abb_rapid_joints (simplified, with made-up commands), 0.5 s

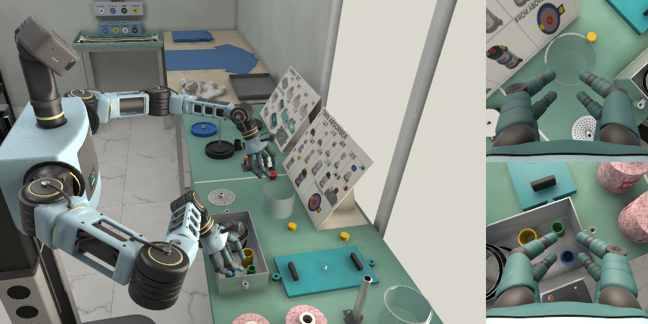R joints 80 45 -105 122 -143 85 18, 474 -170 83, 54 -20 -82, -35 -93 0, 26, tips 18 -21 131, 19 21 131, -19 25 132, -19 -24 132. L joints 75 38 -77 69 -94 61 -107, 657 180 139, 36 -35 -87, -70 -72 0, 32, tips 19 24 131, 19 -24 132, -19 -24 131, -19 24 131. Torso joints 724. Base. Camera 315 -890 885, 20 82 -54, 98 -21 3
T_ROB_R: MoveAbsJ [80.0,44.8,-104.8,122.4,-142.7,84.9,17.6], v10, fine, tool0;
T_ROB_R: g_MoveTo 25.9;
T_ROB_R: Set_thumb [18.3,-20.9,131.1];
T_ROB_R: Set_index [18.6,21.2,131.2];
T_ROB_R: Set_middle [-18.6,24.7,132.3];
T_ROB_R: Set_ring [-18.6,-24.3,132.4];
T_ROB_L: MoveAbsJ [75.3,38.0,-76.6,69.0,-93.8,60.5,-106.7], v10, fine, tool0;
T_ROB_L: g_MoveTo 32.1;
T_ROB_L: Set_thumb [18.6,24.3,131.4];
T_ROB_L: Set_index [18.6,-24.0,131.6];
T_ROB_L: Set_middle [-18.6,-24.0,131.5];
T_ROB_L: Set_ring [-18.6,23.9,131.4];
Set_torso [724.1];
Set_base [0.0,0.0,0.0];

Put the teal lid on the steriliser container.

T_ROB_R: MoveAbsJ [87.1,47.2,-98.0,127.3,-132.0,91.0,13.3], v150, fine, tool0;
T_ROB_R: Set_thumb [18.3,-21.7,131.1];
T_ROB_R: Set_index [18.6,21.6,131.1];
T_ROB_R: Set_middle [-18.6,25.7,131.3];
T_ROB_R: Set_ring [-18.6,-25.0,131.0];
T_ROB_L: g_MoveTo 32.2;
T_ROB_L: Set_thumb [18.6,24.4,131.4];
T_ROB_L: Set_index [18.6,-24.1,131.5];
T_ROB_L: Set_middle [-18.6,-24.1,131.4];
T_ROB_L: Set_ring [-18.6,24.0,131.4];
Set_base [0.1,0.2,0.0];
